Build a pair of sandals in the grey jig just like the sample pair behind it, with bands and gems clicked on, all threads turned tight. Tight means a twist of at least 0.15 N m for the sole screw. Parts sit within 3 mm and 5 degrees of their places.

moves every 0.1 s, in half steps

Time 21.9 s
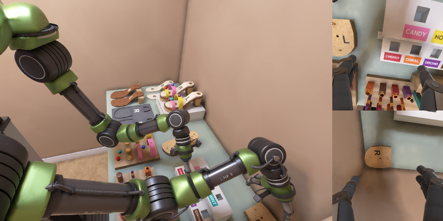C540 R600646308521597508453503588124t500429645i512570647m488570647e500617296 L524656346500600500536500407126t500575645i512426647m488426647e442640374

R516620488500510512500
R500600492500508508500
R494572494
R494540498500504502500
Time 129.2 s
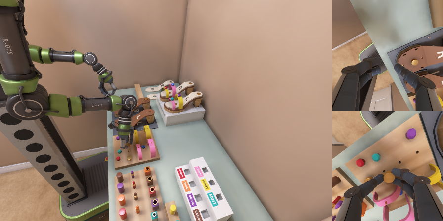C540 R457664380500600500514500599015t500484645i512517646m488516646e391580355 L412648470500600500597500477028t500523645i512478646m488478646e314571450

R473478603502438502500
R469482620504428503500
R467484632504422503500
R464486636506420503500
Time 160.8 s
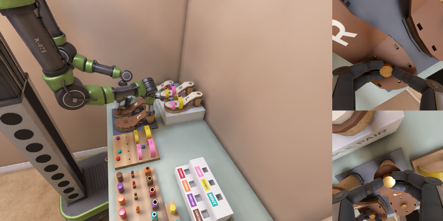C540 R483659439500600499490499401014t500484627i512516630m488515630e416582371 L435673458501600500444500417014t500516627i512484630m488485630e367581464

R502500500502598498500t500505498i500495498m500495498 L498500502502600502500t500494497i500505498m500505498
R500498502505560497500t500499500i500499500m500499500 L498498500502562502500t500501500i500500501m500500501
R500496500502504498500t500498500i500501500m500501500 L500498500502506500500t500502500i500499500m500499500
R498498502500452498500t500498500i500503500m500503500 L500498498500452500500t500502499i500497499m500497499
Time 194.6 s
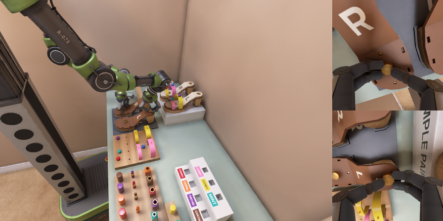C540 R483658438500600499597500525013t500486626i512516631m488516631e438574390 L436672458501600500475500403013t500514626i512484630m488484630e361582463

Li500519486m500519487
hold
Lt500483490i500520485
hold
R500502500500504500500t500512493i500488493m500488493
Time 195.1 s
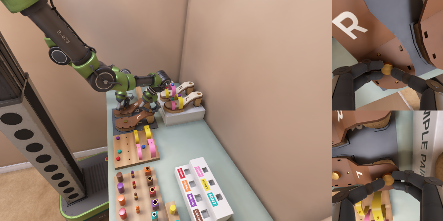C540 R483658438500600499597500525013t500486626i512516631m488516631e438574390 L436672458501600500469500405013t500514626i512484630m488484630e363582463

R500504500500526500500t500519487i500482489m500482489
R500506500500556500500t500520485i500480488m500481488
R498508500500580500500m500480488
R498508500500592498500
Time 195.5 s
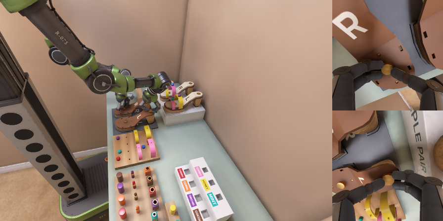C540 R483658438500600499600500497013t500486625i512516631m488516631e437575388 L436672458501600500469500405013t500514626i512484630m488484630e363582463

R498508500500596500500
R500508500500598500500
R500508500502600500500 Lt500483491m500520486
R500508500502598500500
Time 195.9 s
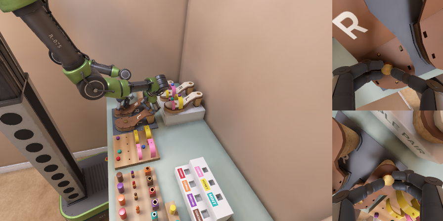C540 R483658439500600499584499446013t500486625i512516631m488516631e432578382 L436672458501600500469500405013t500514626i512484630m488484630e363582463

R500508500502582500500
R500508500500562500500
R500502500500476500500 L500502500500500500500
hold
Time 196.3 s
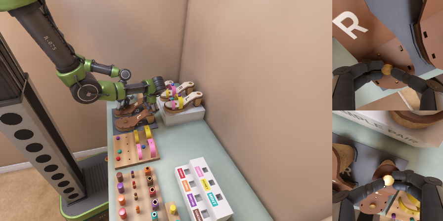C540 R483658439500600499572499431013t500486625i512516631m488516631e427579378 L436672458501600500469500405013t500514626i512484630m488484630e363582463

hold
hold
hold
R500504500500532500500
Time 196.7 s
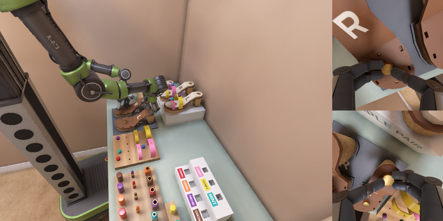C540 R483658439500600499579500439013t500486625i512516631m488516631e430579380 L436672458501600500470500405013t500514626i512485630m488484630e363582463

R500506500500560500500
R500508500500560500500
R500508498500540500500
hold
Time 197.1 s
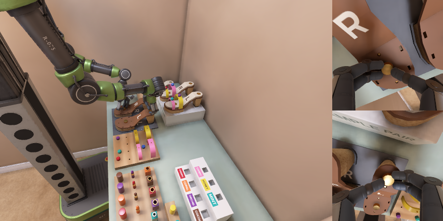C540 R483658439500600499560499420013t500486625i512516631m488516631e426580377 L436672458501600500469500405013t500514626i512485630m488484630e363582463

hold
hold
Rt500520485m500479486
R500502500500500500500
hold
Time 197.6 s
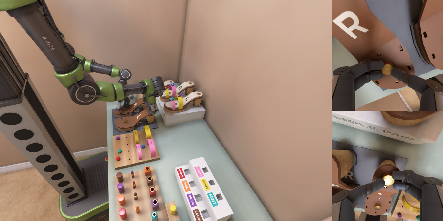C540 R483658439500600499559499419013t500486625i512516631m488516631e426580377 L436672458501600500469500405013t500514626i512485630m488484630e363582464

hold
Lt500483492i500520484m500520485
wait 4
Rt500515490i500485492m500485491 Lt500488494i500515490m500515490
Rt500505498i500495498m500495498 Lt500496498i500505497m500505497
Rt500499500i500501500m500501500 Lt500501500i500499500m500499500
Rt500498500i500503500m500502500 Lt500503500i500497500m500497500
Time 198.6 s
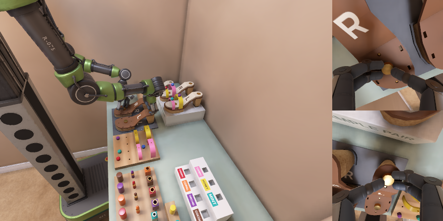C540 R483658439500600499559499419013t500486626i512516631m488516631e426580377 L436672458501600500469500405013t500514627i512485630m488484630e363582463

Rt500496500i500504500m500504500 Lt500504500i500496500m500496500
Rt500494501i500506500m500506500 Lt500506501i500495500m500495500
Rt500492503i500505500 Lt500507502i500495501m500495501
Rt500492503 Lt500507503
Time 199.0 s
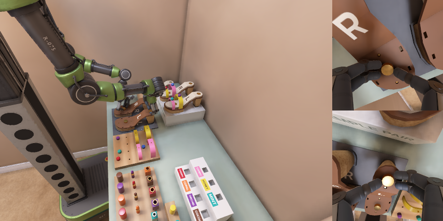C540 R483658439500600499559500419024t500480626i512522631m488522631e426580377 L436672458501600500469500405024t500520628i512480630m488479630e363582463

Rt500496503 Lt500504502
hold
R498498500 L498498500i500499500
R498484500500502500500 L498482500
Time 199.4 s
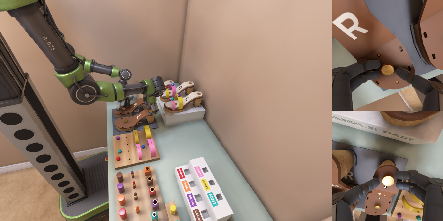C540 R483658439500600499559500419030t500476629i512523631m488523631e426580377 L436672458501600500469500405030t500524630i512478631m488478631e363582463

R497470495500500500500 L498460500
R488462488500490500500 L502428502500496500500
R475464473500474500500t500498500i500502500m500502500 L505404507500488500500
R453474448500446500500 L515390519500470500500
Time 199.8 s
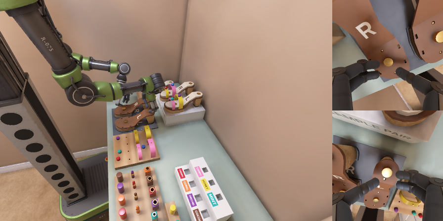C540 R481652436500600499565500424032t500475629i512524631m488524631e424580376 L436660459501600500472500404030t500524630i512477631m488478631e359582463

R434486429500426500500 L526394533500450500500t500502500i500498500m500497500
R426494427500416500500 L543422551500426500500
R426500439500418500500 L553452563500406500500m500498500
R427504464501420496500 L563480565498394500500
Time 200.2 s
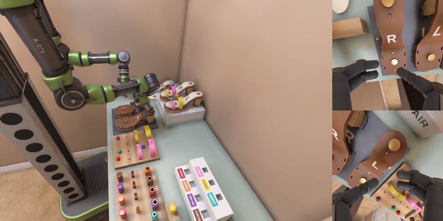C540 R470651426501600500591499459034t500474629i512525631m488525631e416582370 L443648467501600501512500401034t500526630i512475631m488475631e358582463

R427508490504420491500 L570492558498388500500
R413514518507414487500 L577500543500386500500
R402524534507410485500 L585500526500384500500
R405542531504418491500 L590502509500384500500
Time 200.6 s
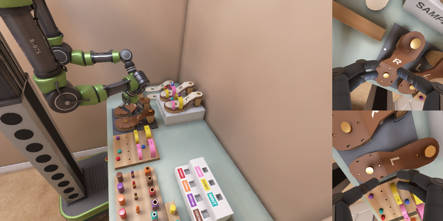C540 R457653428507600505600492505034t500474629i512525631m488525631e410582367 L456647474499600500569501427034t500526630i512475631m488475631e361582464

R416558513498434500500 L595502493500386498500
R434560492492456509500 L592506485501394496500
R451550479487472514500 L583510481501408496500
R470540478490484512500 L562518483501434496500
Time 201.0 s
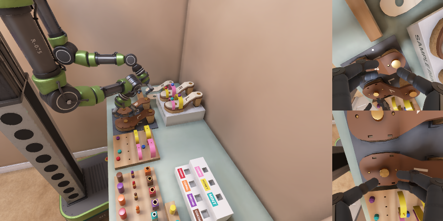C540 R446662428503600502595497531034t500474629i512525631m488525631e410582366 L470648472499600500597501476034t500526630i512475631m488475631e367581464

R481532482 L539522489500458498500
R492522490 L518518493
R495514495498500502500
hold
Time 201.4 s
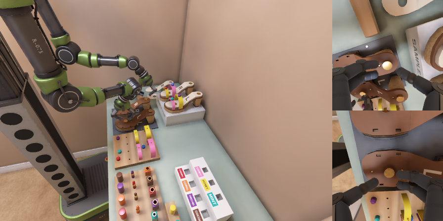C540 R445665426500600500594500533034t500474629i512525631m488525631e410582367 L473651471500600500599500489034t500526630i512475631m488475631e371581464

hold
hold
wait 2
R501510504500498500500 L499514494500504500500
R503520507500492500500 L500524490502506500500
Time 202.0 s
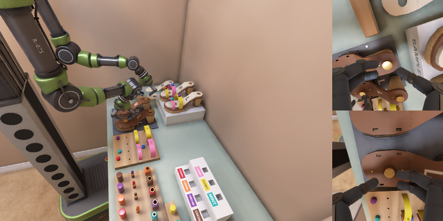C540 R444666426500600500594500533034t500474629i512525631m488525631e411582368 L473651471500600500599500489034t500526630i512475631m488475631e371581464

R503528507500474500500 L500536488502506500500
R502528502500454500500 L500540492500506498500
R500526500502432498500 L499538496
R498524498500420498500 L498532498
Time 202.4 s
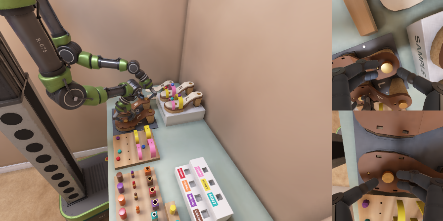C540 R445670427500600500586500552034t500474629i512525631m488525631e413582371 L474657470500600500599500486034t500526630i512475631m488475631e373581464

R498520498500424500500 L498520500500500500500
R498516500500436500500
R500512500500456500500
R500508500500472500500t500504500i500495499m500495499 Lt500496500i500504500m500504500
